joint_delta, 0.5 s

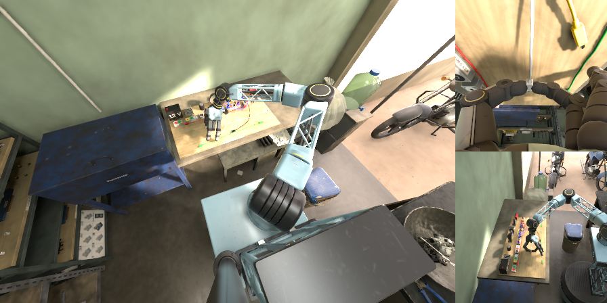R joints 54 86 80 108 111 -60 44, 681 88 52, -4 45 -89, -100 -5 2, 6, tips 0 -19 157, 30 107 170, 0 10 160, -30 100 174. Torso joints 556. Camera 4 181 852, 48 -17 -86, -33 -94 0

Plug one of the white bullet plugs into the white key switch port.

R474449514513480461572495t500509496i500488507m500485490r500496502 T498
